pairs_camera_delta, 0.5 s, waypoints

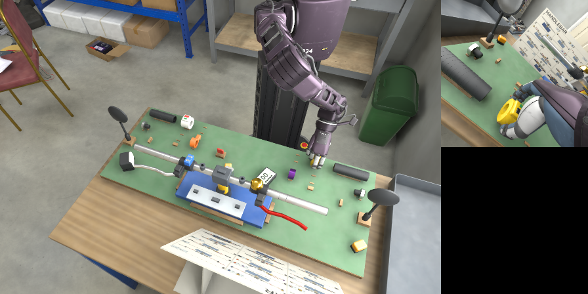R 336 45 985, 5 60 80, -39 75 -53, 43, tips 12 10 105, 20 66 106, 5 66 105, -8 34 56, -18 33 50. Base. Camera 1725, -5 -59 -80

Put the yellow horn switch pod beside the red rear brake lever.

position x=-1 y=+4 z=-32 grip=-18 thumb thumb_x=+3 thumb_y=+32 thumb_z=-8 index index_x=-1 index_y=-17 index_z=-4 middle middle_x=+0 middle_y=-16 middle_z=-5 ring ring_x=+0 ring_y=+0 ring_z=-4 little little_x=+1 little_y=+0 little_z=-4 | base forward=+0 left=+0 turn_left=+0.0
